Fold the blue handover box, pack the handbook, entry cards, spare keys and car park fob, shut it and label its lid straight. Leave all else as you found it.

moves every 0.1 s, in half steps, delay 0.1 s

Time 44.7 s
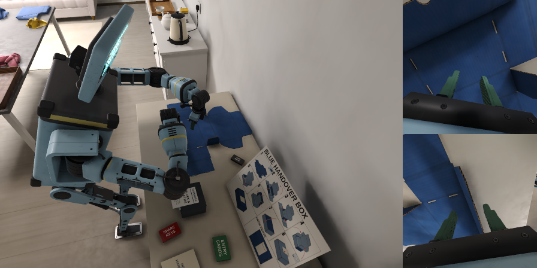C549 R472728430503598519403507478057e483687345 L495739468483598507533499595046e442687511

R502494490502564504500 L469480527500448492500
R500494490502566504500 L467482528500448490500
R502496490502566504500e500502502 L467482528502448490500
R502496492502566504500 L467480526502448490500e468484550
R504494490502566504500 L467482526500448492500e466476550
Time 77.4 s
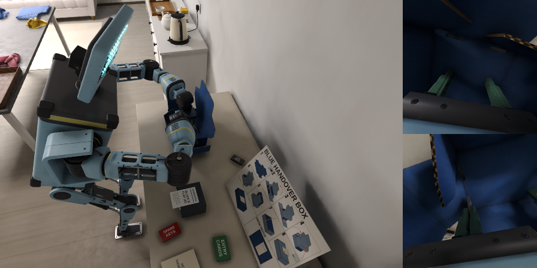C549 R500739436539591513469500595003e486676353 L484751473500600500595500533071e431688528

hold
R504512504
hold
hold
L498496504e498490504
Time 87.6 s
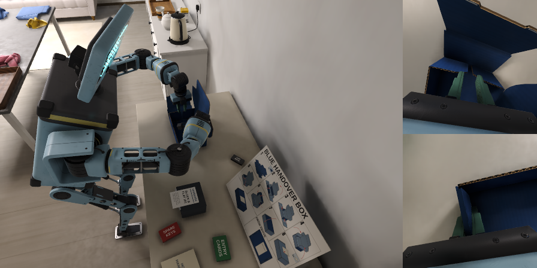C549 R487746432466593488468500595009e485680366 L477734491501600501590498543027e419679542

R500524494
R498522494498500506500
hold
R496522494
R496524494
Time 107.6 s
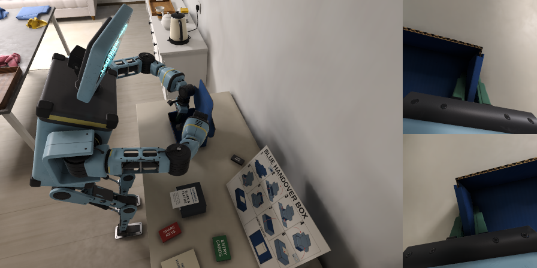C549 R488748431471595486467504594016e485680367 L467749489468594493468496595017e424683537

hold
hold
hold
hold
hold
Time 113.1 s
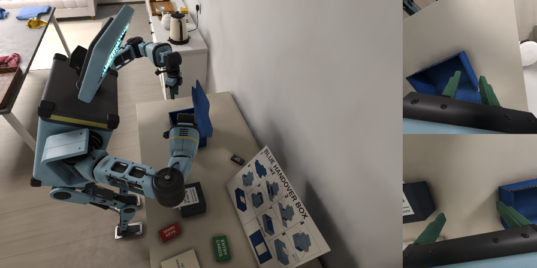C549 R489721401498600500466499594110e481662325 L468708495499600492538508592040e411665548

R501500394 L552458534493570488500
R501500394500498500500 L562458533493566488500
R503500396 L572460535493560488500
R503500396 L574464535495554488500
R501500394498500500500 L559474527498540492500
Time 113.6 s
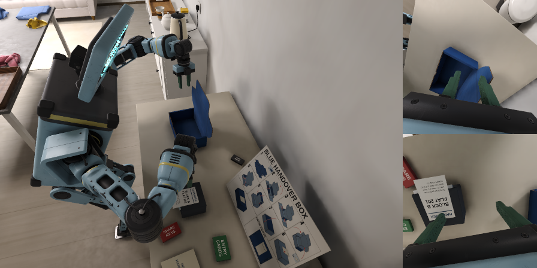C549 R490721372498600500465499594110e465663299 L483697504501599484585507552040e415662545

R499500394498498500500 L537484516500524494500
R499500394 L516494507500512496500
R501500394
R501500394500500498500
R501502396 L502500500
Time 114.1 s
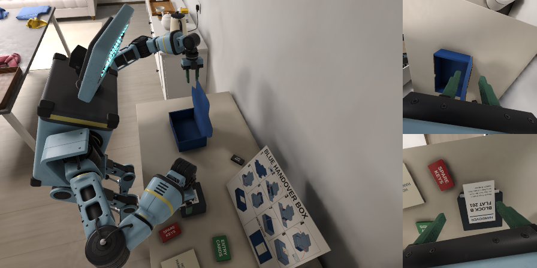C549 R490721343498600500464499593110e444666282 L492693509502598482595504532040e421661541

R501502394
R501500394498498500500
R501500394e443506483
R501502398e451510486 Le496494500
R501514402e457510490
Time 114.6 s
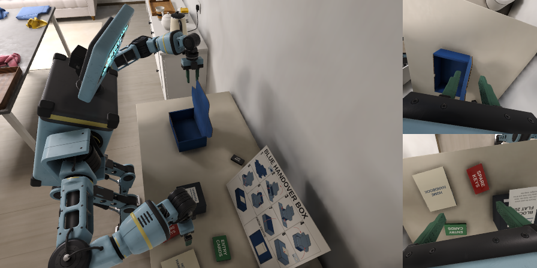C549 R491722314499600500463500593110e426667274 L492693509502598482594504533040e421661541

R502530410500498498500e466504494 L500498500
R500552422e476502497
R501560436e486502501
R500552454e492502500
R499534472e496504502
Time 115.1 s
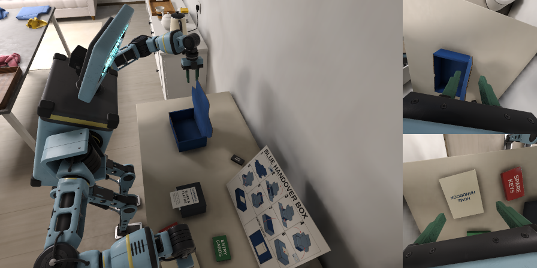C549 R492730293500600500462499593110e418668272 L492693509502598483594504533040e421660541

R499516488
hold
hold
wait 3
R502498500 L500498500
R502498500500498500500
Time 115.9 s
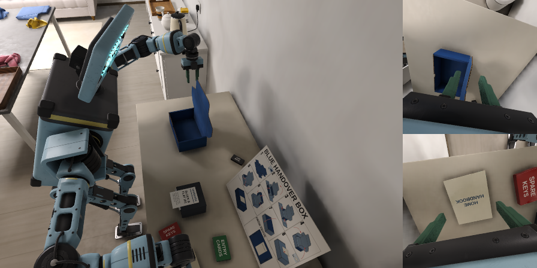C549 R492736288500600500462500593110e418669272 L492693509502598483594504533040e421660541

hold
hold
R496516500
R494532500500498500500
R494538500
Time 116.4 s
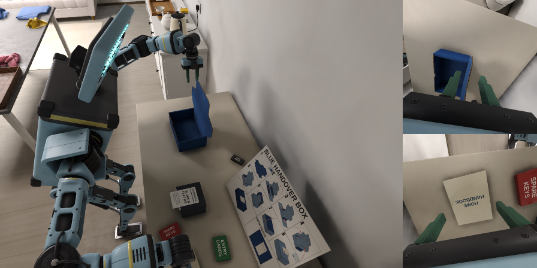C549 R492738288500600500461500592110e418669272 L492693509502598482594504533040e421660541

R496538500
R498536500
R500532500
R500526500
R500518500
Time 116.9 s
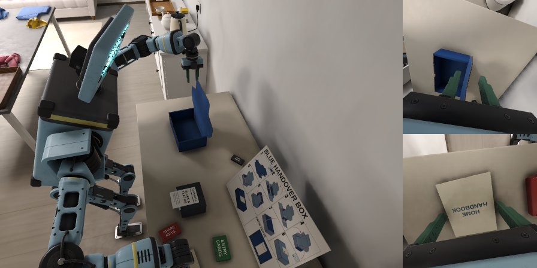C549 R491748288500600500461500592110e419669273 L492693509502598483594504533040e421660541

R500510500
hold
R500502500
R500502500500500498490
hold
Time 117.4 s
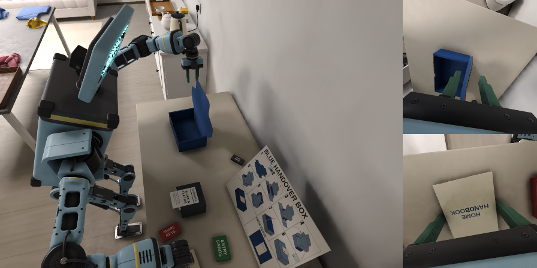C549 R491750288500600500461500592110e420669273 L492693509502598482594504533040e421660541

hold
hold
hold
R500500500500498500493
R500500500500498500504
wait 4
R500486500
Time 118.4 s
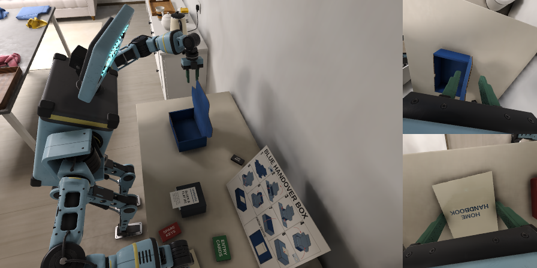C549 R491750288501600500460500592104e420669273 L492693509502598482594504533040e421660541

R500470502
R499456518500496500500
R498448540500492500500
R499446564500484502500
R500450584500480502500
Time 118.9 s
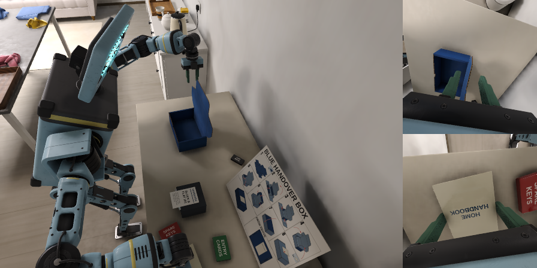C549 R491741292501600500457500590104e418668272 L492693509502598483594504533040e421660541

R500454594500478500500
R498456596500476500500
R498458594502476500500
R498460596502476500500
R499464598500476502500
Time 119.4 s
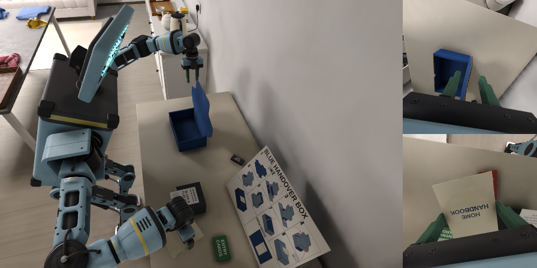C549 R490729316501600500439501579104e425667274 L492693509502598483594504533040e421660541

R499470598500476502500
R499480600502476500500e569492527
R497486600502476500500e571486531
R497492602500476500500e578486542
R499496604500474500500e580488548
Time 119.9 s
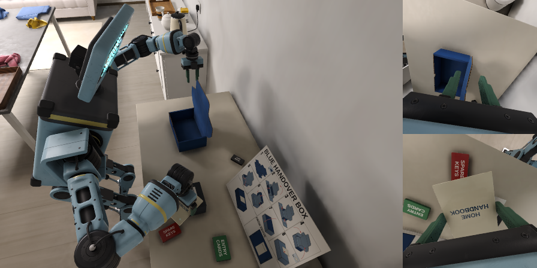C549 R489722341500600500424500565104e443665281 L492692509502598483594504533040e421659541

R499500606500474500500e583488558
R497500604502474500500e577490563
R497500604502474500500e575490573
R499500604500474500500
R499500604500476500500
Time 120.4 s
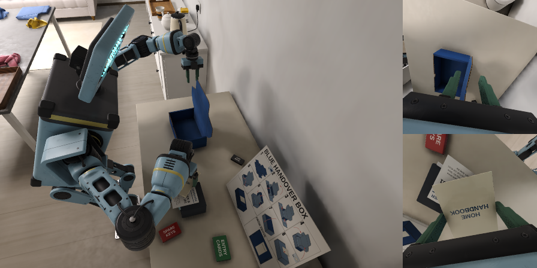C549 R488721372500600500410500543104e465662298 L492692509502598483594504533040e421660541

R497500604502476500500
R497498604502474500500e554496594
R497498604500474500500e549492600 L500500500
R499500604500474500500e541494600
R499500604502474500500e533500601
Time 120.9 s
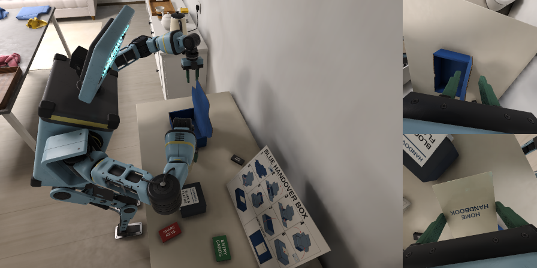C549 R486721400500600500402500520104e481661324 L492693509502598483594504533040e421660541

R497504604502474500500e525502599
R499502604502474498500
R499504604502476498500
R497512602500476500500
R499508602500474498500
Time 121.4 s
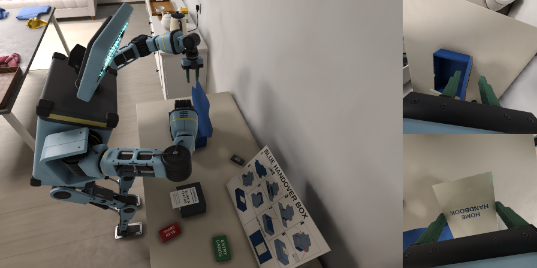C549 R485722426500600500400500498104e486662352 L492693509502598483594504533040e421659541

R499508602500474498500e491502603
R499506598502476500500e486502595
R498506592502478500500e480506591
R499504568500484498500
R500502542500490498500
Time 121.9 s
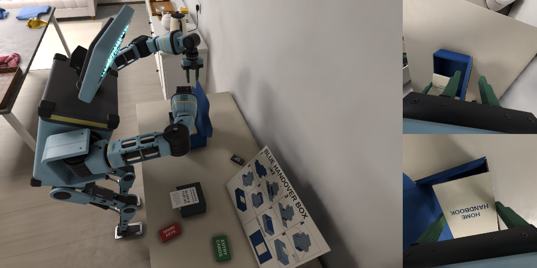C549 R484725456499600500404499473104e483664379 L492693509502598483594504533040e421660541

R501504518
R502500504502498500500
hold
hold
R508512502
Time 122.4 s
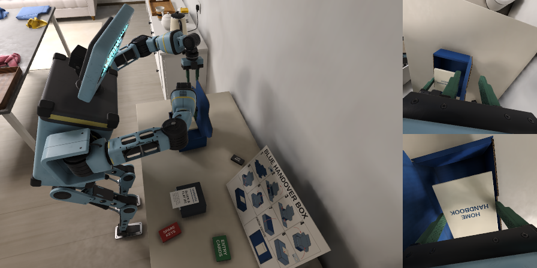C549 R484725462500600500405500468104e481664385 L492693509502598483594504533040e421660541

R516528503
R512544501
R504554500
R500560498
R500560500
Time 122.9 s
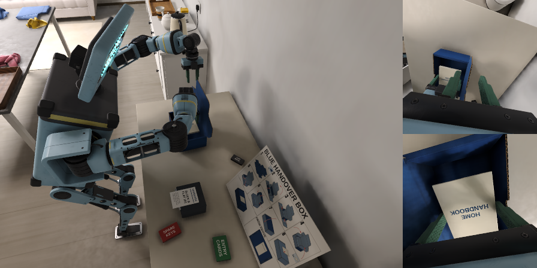C549 R486734462500600500405500468104e480670386 L492693509502598483594504533040e421659541

R500554500e496524506
R500546500
R498534500
R498522500
R500512500
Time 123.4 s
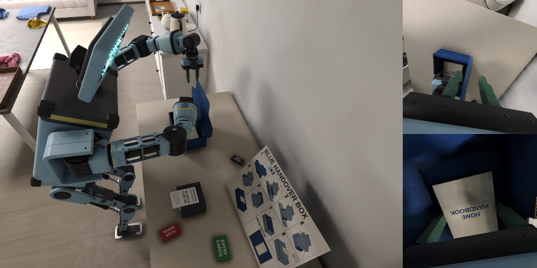C549 R486748462500600500405500468104e479677387 L492693509502598483594504533040e421660541

R500506500500500500510
R500502500
hold
hold
hold
R500486500
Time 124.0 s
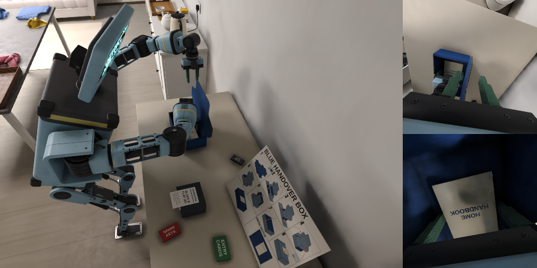C549 R486749462500600500405500468110e479678387 L492693509502598482594504533040e421660541

R500466500
R500438500
R500418498e508452494
R500410490500504500500e509446486
R497416478500512500474e511450475
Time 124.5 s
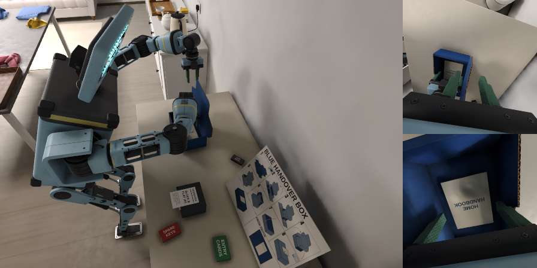C549 R486740462500600501405500468110e480671386 L492693509502598482594504533040e421660541

R498438452498526500500
R499462428498540500500
R500480410500552502500
R499492398500558502500
R499496392500560500500e509490393
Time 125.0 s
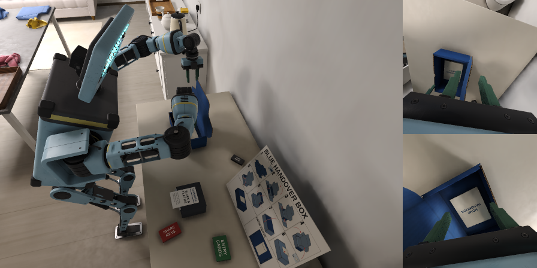C549 R486722447500600500400500497084e485662370 L492693509502598482594504533040e421660541

R501496392500562500500e501488394
R507498394500562502500e493490396
R511500393500562502500
R515500393498562502500
R521500395498562502500
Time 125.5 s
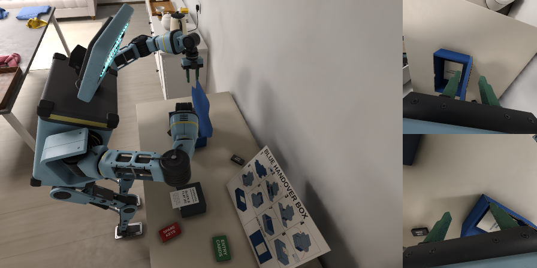C549 R487721418501600501414500552084e485660341 L492693509502598482594504533040e421659541

R525500397500562500500
R525500397500562500500e462496408
R525500397498562502500
R527500397498562502500
R529500397500562500500
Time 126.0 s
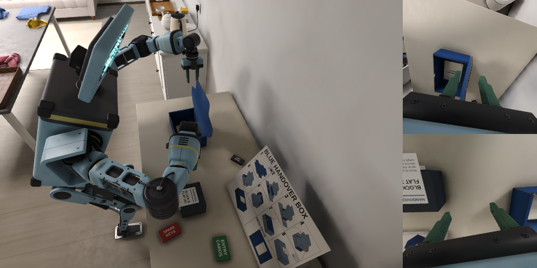C549 R494721393500600500453500588084e476660315 L492693509502598482594504533040e421660541

R529500395500562498500
R527500395498562500500e447502436
R527502397498562500500e449500446
R529502399500562500500e452504454
R531506398500562500500
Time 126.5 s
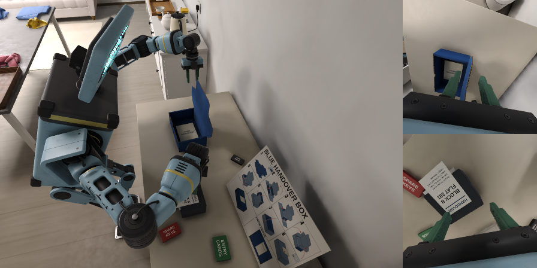C549 R503721362500600500516500599084e462662296 L492693509502598482594504533040e421660541

R535510400500562500500
R538516404498560500500
R544522408498558500500
R548528410498558500500
R550530410500556498500
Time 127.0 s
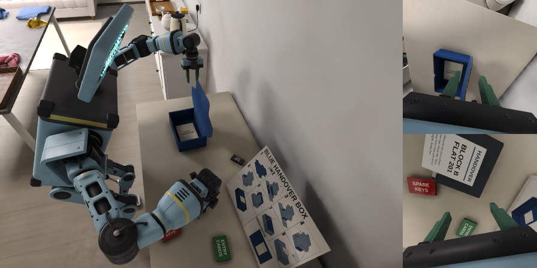C549 R513725335499600500568500574084e453665288 L492693509502598482594504533040e421660541

R550532412500556498500e504502502
R548532416498554498500
R546528422498550498500
R535524442500538500500
R522514465500524500500
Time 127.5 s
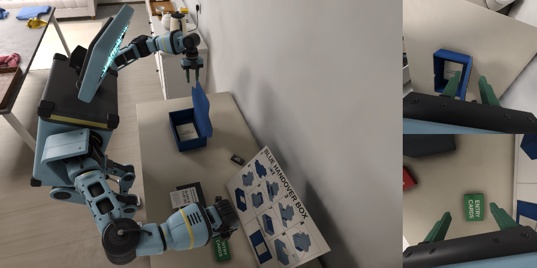C549 R527733312500600500595500530084e454667289 L492693509502598483594504533040e421660541

R511506485498510498500
hold
R500500500
R500500498500500500500
R500500500
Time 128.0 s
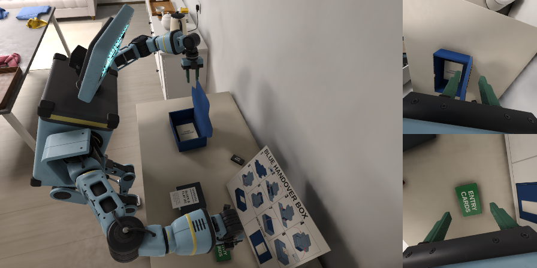C549 R530735307500600500598500519084e456667290 L492693509502598482594504533040e421660541

R500502502
R498516502
R498530502500502500500
R498538500
R498538500
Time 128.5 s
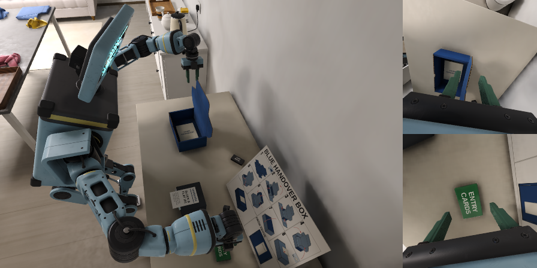C549 R530739307500600500598500518084e456668290 L492693509502598482594504533040e421660541

R498536500
R500532502
R500528502
R500524500
R500514498
